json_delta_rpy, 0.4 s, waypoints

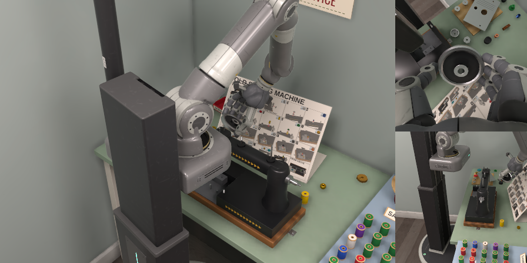R 423 174 195, -46 28 -84, 55 83 -3, 101, tips 0 -63 176, 30 54 178, 0 62 178, -30 54 178. Base. Camera -625 -882 1321, 50 61 -62, 76 -65 -2

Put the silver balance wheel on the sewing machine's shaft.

{"arm": {"position": {"x": 18.1, "y": -149.7, "z": 20.0}, "rotation": {"roll": 8.2, "pitch": 13.4, "yaw": -9.2}, "grip": 0.57, "thumb": {"thumb_x": 0.0, "thumb_y": 26.8, "thumb_z": -1.9}, "index": {"index_x": 0.0, "index_y": -14.4, "index_z": -1.1}, "middle": {"middle_x": 0.0, "middle_y": -16.5, "middle_z": -0.1}, "ring": {"ring_x": 0.0, "ring_y": -14.5, "ring_z": -1.1}}, "base": {"forward": -0.1, "left": 0.0, "turn_left": 0.0}}
